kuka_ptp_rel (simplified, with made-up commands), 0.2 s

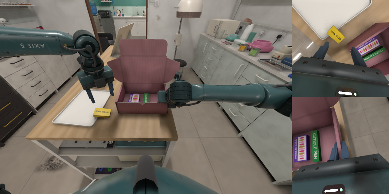R joints 85 37 -93 121 -137 84 -92, 497 -106 896, 65 -1 -76, -2 -100 -1, 9. L joints 121 40 -114 105 -73 83 -85, 450 184 962, 4 6 -100, 59 -81 -3, 70. Torso joints 316. Base. Head 0 41. Camera 113 0 1252, 75 0 -66, 0 -100 0

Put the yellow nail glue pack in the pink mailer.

R: GRIP(0.0)
L: PTP_REL {A1 0.08, A2 -0.07, A3 -0.81, A4 -0.12, A5 -0.41, A6 0.08, A7 7.20}
